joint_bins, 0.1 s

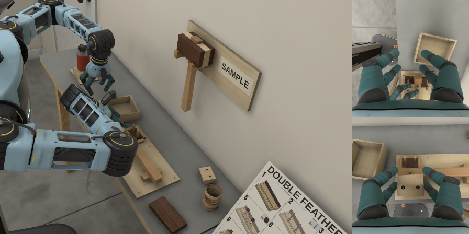R joints 74 6 -101 115 -151 91 7, 395 94 103, 65 18 -74, 26 -96 0, 48, tips 19 -32 131, 19 32 131, -19 35 131, -19 -35 131. L joints 86 65 -86 132 -91 104 84, 342 249 160, -8 19 -98, 96 29 -2, 42, tips 19 29 131, 19 -29 131, -19 -29 131, -19 29 131. Torso joints 738. Base. Camera 225 -864 954, 29 72 -63, 95 -29 11

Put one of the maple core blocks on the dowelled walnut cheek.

128 128 128 128 128 128 128 109 128 128 128 128 128 128 128 127 128 128 129 128 128 128 128 128 128 128 128 96 128 128 128 128 128 128 128 128 128 128 128 128 128 128 128 128
